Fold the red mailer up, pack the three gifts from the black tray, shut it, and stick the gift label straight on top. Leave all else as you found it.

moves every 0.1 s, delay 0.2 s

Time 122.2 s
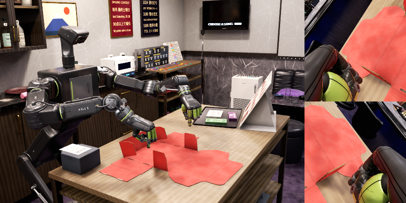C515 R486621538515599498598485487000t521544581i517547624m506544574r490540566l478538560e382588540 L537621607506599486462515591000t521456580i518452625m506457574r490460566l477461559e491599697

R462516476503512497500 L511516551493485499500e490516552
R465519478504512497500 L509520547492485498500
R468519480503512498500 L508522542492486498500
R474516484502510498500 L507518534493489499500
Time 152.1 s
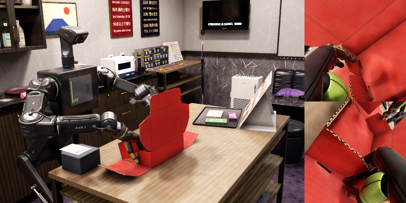C515 R478644557531593478564497576015t515532625i521562625m504561625r488563622l473564609e376598540 L502634610508600494421510561096t515534608i521402626m503375616r488396622l472398603e489609702

R496484503i500517500m500516500r500512500l500514500
R494474504m500509500r500509500l501506500
R492468503500503500500m500506500l500505499 L499508503
R489468501502506501500
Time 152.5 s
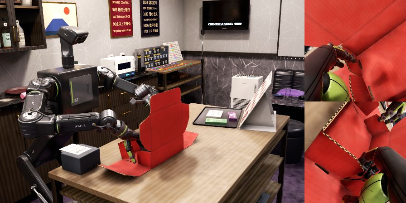C515 R478640557531593478564497576053t515512625i521582626m504578626r487579622l472582610e376596540 L502634610508600494421510561096t515534608i521402626m503375616r488396622l472398603e489609701

R488479495503511501500e486487495 L500507502
R488492490504515501500
R489498487505517501500
R488500486505517501500
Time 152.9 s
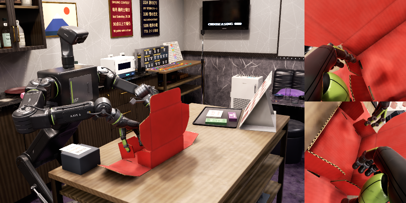C515 R473629557528593478571495570060t515509625i521584625m504584625r487585622l472587609e371591538 L502634610508600494421510561096t515534608i521402626m503375616r488396622l472398603e489609701

R488499486505517502500
R488499487505517502500
R488498487504517501500 L499507502
R488498486504518501500
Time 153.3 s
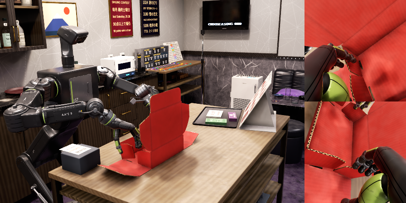C515 R467628551521596479587492549061t515509625i521584625m504584626r487585622l472587609e364590537 L502634610508600494421510561096t515534608i521402626m503376616r488396622l472398603e489609701

R488498487505518501500
R488499487505517502500 L500507502
R488499486505517502500
R489499486505517501500
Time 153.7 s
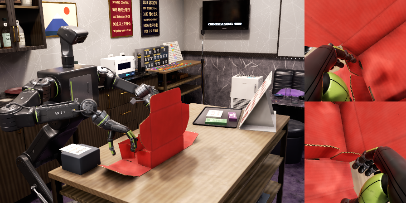C515 R461628545514597482597490523061t515509625i521584625m504584626r487585622l472587609e358589537 L503634610508600494421510561096t515534608i521402626m503376617r488396622l472398603e489609701

R488498486504517501500
R488498487504517502500 L499506502
R488499487505517502500
R488499486505517501500 Li500499500
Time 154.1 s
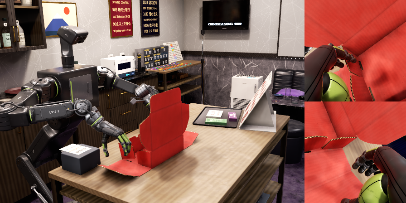C515 R455628539508599486600491497061t515509625i521584625m504584626r487585622l472587609e353588537 L503634610508600494421510561096t515534608i521402626m503377617r488396622l472398603e489609701

R488499486504518501500e492495500
R488498487504517502500 L500506502
R489498488504516502500
R489499487504515501500 Lt500498502m501510504
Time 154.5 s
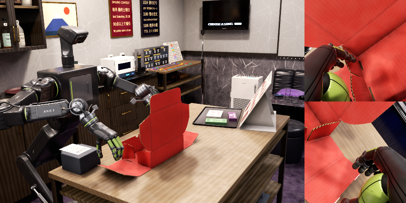C515 R449628532503600493594495467061t515509625i521584625m504584626r487585622l472587609e349586537 L503634610508600495421509561096t515533608i521401626m503377617r488396622l472398603e489609701

R491499490503513501500
R493499493502509501500
R497499497501504501500 Lt500498501
R499499500
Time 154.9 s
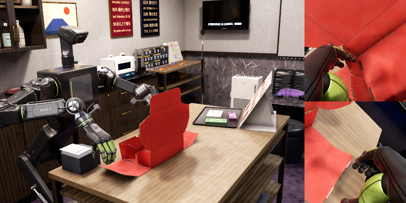C515 R444628528501600499586499449061t515509625i521584625m504584626r487585622l472587609e347586537 L503634610508600494421509561096t515533609i521401626m503378617r488396622l472398603e489609701

R501499502500500500500
hold
R500499501 L500506502
L502505501
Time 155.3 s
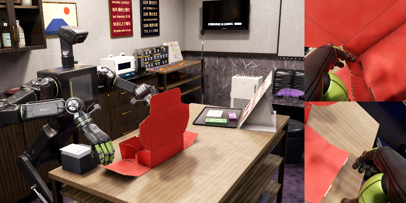C515 R444628527500600500584500446061t515509625i521584625m504584626r487585622l472587609e347586537 L503634610508600494421510561096t515533609i521401626m504378617r488396622l472398603e489609701

L504505499
L505505498
L505506498
hold
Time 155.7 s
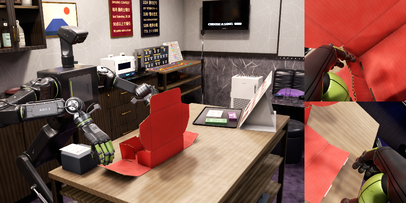C515 R444628527500600500584500446061t515509625i521584625m504584626r487585622l472587609e347586537 L504633609508600495421509561096t515532609i521401626m504381618r488396622l472398603e489608701

hold
hold
L501508501
hold
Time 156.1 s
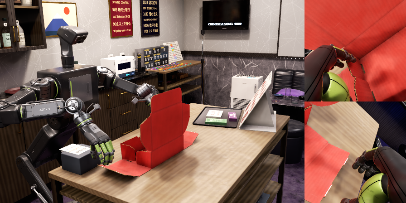C515 R443628527500600500584500446061t515509625i521584625m504584626r487585622l472587609e347586537 L505633608508600494421510561096t515532609i521401626m504385619r488396622l472398603e489608700

R501505501
R500515501
R500524500
R500529500
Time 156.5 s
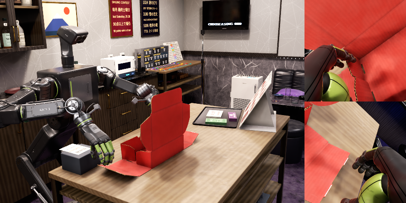C515 R443629527500600500584499446061t515509625i521584625m504584626r487585622l472587609e347586537 L505633608508599494421510561096t515532609i521401626m504385619r488396622l472398603e489608700

R501527502r500501500
R502520505
R504511507t500499500i500502500m500502500r500502500l500501500
R506501510
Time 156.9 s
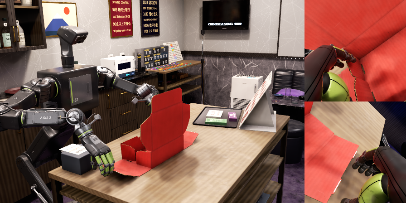C515 R443640527500600500584500446061t515509625i521584625m504584626r487585622l472587609e347589538 L505633608508599494421510561096t514532609i521401626m504385619r488396622l472398603e489608700

R507492511500499500500t500498500i500502500m500502500
R507484511500497500500i501502500r500501500l500501500
R506480510500496500500t500498500i501503500m500502500r500502500l501500501
R506479510500496500500m500501500
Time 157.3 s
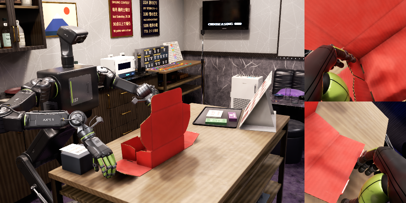C515 R445641530500600500584499446063t515508625i520586625m504586625r487587622l472588609e349590538 L505633608508600494421510561096t514532609i521401626m504384619r488396622l472398603e489608700

R506478509500494501500t500498500i501503500m500502500r500502500l500502500e506493499
R507477510500491501500e506492499
R509477511500488500500t500497500i502504500m500503500r500502500l499503499e507493499
R511477514500484500500m500502500e509495499 L500507502
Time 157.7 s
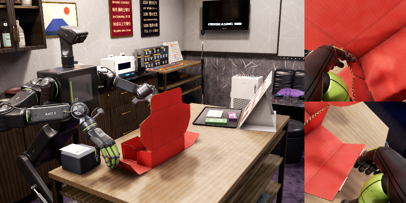C515 R448633534500600500588500452067t515506625i520589625m504587625r487588622l473589609e350588537 L505633608508600494421510561096t514532609i521401626m504384619r488396622l472398603e489608700

R512478515500482500500t500497500i501504500m500502500r500502500l500503499e510495499
R514480516500482499500
R514485515500482498500t500498500i501502500m500502500r500502500l500503499
R513491513500482496500
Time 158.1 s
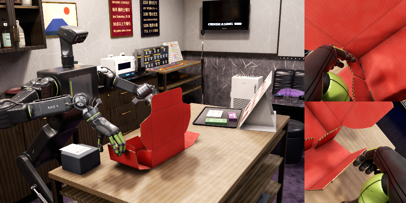C515 R453622540500600499597499476073t515503625i521593625m504590625r487591622l473592608e356585537 L505633608508600494421510561096t514532610i521401626m504384619r488396622l472398603e489608700

R511495512501482495500i501502500m500502500r500502500
R511496511501483494500t500499500
R512498511501483493500t500498500m500502500r500502500l500501500
R512501511502483492500t500499500m500501500
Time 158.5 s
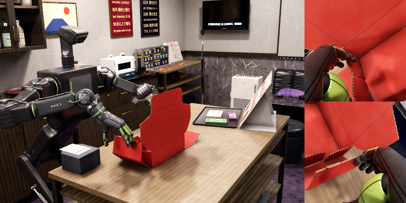C515 R458619544506600500600494499076t515502625i521594625m504592625r487592622l473594608e358586537 L505633608508600494421510561096t514532609i521401626m504384619r488396622l472398603e489608700

R511504511502483492500t500498500i500502500m500501500l500502499
R512505510502484492500t500499500m500501500
R513507510503485491500t500500499i500499500m500501500l499502499
R514509509505485491500t500501500m500500499
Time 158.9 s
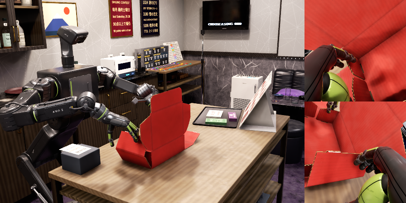C515 R464619548517598505595482524079t515500625i521595625m504593625r487594622l473594608e360589537 L505633608508600494421510561096t514532610i521401626m504384619r488396622l472398603e489608700

R514511508505485491500t500502500m500499500r500499500l499501500
R514513507505487491500t500508501i500496501m500496500
R513512507505489492500t500512501i500493501m500495500r500497500l499500500
R512509507503491495500t500514500i500492501m500495500l500499500
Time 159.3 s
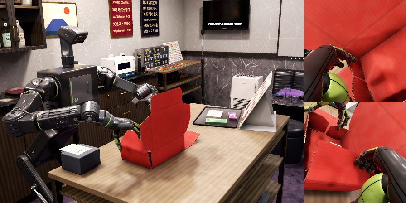C515 R470622552529594515584467543079t515500624i521594625m504594625r487594622l473593608e364596538 L505633608508600494421510561096t514532609i521401626m504384619r488396622l472398603e489608700

R510507507501492497500t500508500i500494500r500496500l500497501e515506504
R509506507500493499500t500509499i500492500m500495500
R508505507500494500500t500505499i500492499m500494500r500495500l500496501
R508504507500494501500t500493499i500497499m500498500
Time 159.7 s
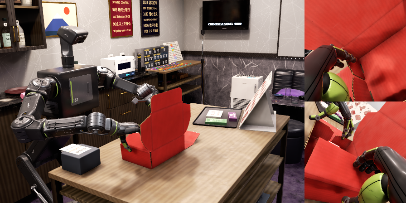C515 R476625555535590525573457553060t515514625i521589626m504588625r487591622l472592608e370601540 L505633608508600494421510561096t514532609i521401626m504384619r488396622l472398603e489608700

R507505507499494502500t500493500i500501500r500495500l500495501
R507505507498495502500t500493500i500499500m500499500
R507506505496495504500t500499500i500498500r500497500
R506507503493494506500l500499500
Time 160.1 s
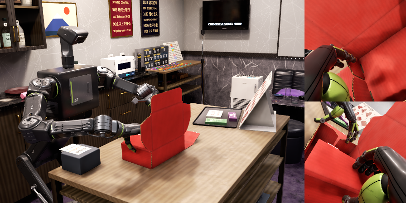C515 R479627557533590529568456559057t515512624i521585625m504584625r487586622l472588609e377602542 L505633608508600494421510561096t514532609i521401626m504384619r488396622l472398603e489608700

R505508502491494508500t500502500r500497500l500497500
R504511501489494510500t500507500i500497500m500499500
R503511501489495510500t500512499i500495500m500497500r500497500l500497500
R502509501491496508500t501513499i500494500m500496500r500496500l500496500
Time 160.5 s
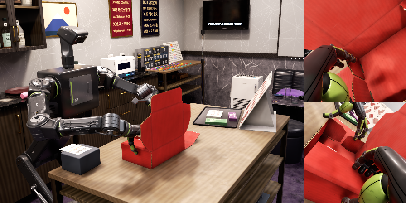C515 R481630558523594523566467568057t515511624i521583625m504582625r487583622l472585609e385600544 L505633608508600494421510561096t514532610i521401626m504384619r488396622l472398603e489608700

R501505501494497505500t500503500i500499500m500498500
R500502501497499502500t500494501m500499501r500500499l500500499
R500501501t499492501m500499501r500501500l500502500
Rl500502500
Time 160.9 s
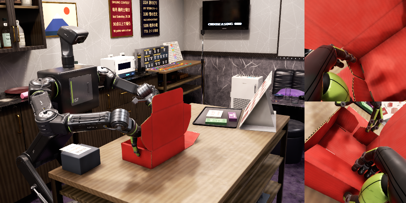C515 R482634558511599512564484575044t516520624i521579625m504580625r487578622l473580610e391597546 L505633608508600494421510561096t514532610i521401626m504384619r488396622l472398603e489608700

Rt500498500
Rt500501500m500499500
R500502500499500501500t500505500i500498500r500495500l500494500
R499507499497500503500t501509499i500496500m500498500
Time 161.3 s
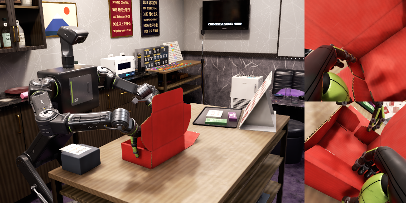C515 R482635558511599512564484575052t515513625i521580625m504580625r487580622l473582609e391597546 L505633608508600494421510561096t514532609i521401626m504384619r488396622l472398603e489608700

R499510499496500503500
R499510499496500503500t500506499i500496500m500496500r500496500l500497500
R499509499497500503500t500504500i500496500m500496500r500498500l500497500
R499508499497500503500t500504500i500496500l500497500
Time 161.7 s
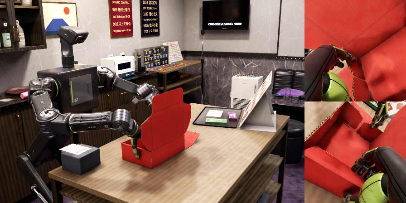C515 R481638557508599508564489576041t516521624i521576625m504578625r487575622l473576609e392597546 L505633608508600494421510561096t515531610i521401626m504384619r488396622l472398603e489608700

R499508499t500504500i500496500m500497500r500498500l500497500
R499507499498500502500t500504500i500496500m500497500l500497500
R498506498498500502500t500504499m500496499l500497500
R498504498498500502500t500504499i500496499m500496499r500498500l500497500e500495499
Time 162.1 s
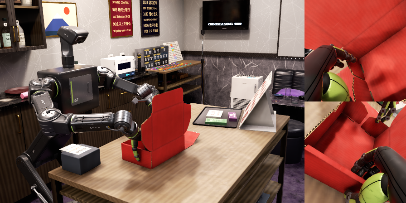C515 R481640557505600505565493576034t516525624i521573625m504574625r487573622l473573609e393597546 L505633608508600494421510561096t515531610i521401626m504384619r488396622l472398603e489608700

R498504498t500505499i500495499m500496500l500497500e500496499
R499504498498500501500t500505499i500495499m500497500
R499503498t500506499i500495500m500497500r500498499
R498502498t500506499i500495500m500497500l500498500
